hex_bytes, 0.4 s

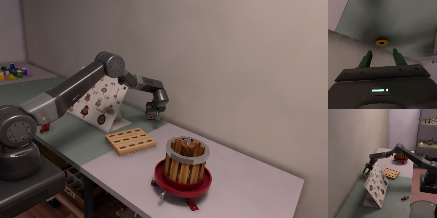R -10 592 1379, -19 71 68, -96 0 -27, 60. Base. Camera 643, 4 38 93, 99 -11 0

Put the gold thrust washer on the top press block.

82280284B80080080073B800800800
